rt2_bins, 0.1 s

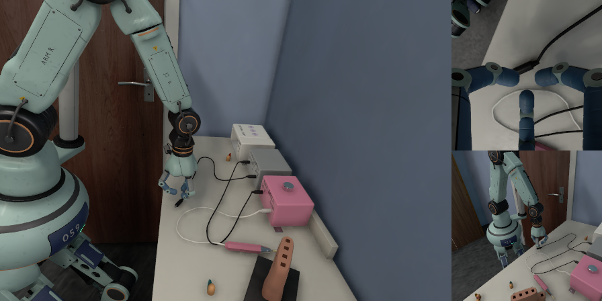R 296 160 39, 0 0 -100, 94 35 0, 20, tips 0 -18 133, 16 9 133, -16 9 133. Base. Camera 499 -450 554, -11 87 -47, 97 19 12

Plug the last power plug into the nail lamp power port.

0 129 131 123 128 128 129 229 128 130 127 126 127 127 130 127 127 128 128 128
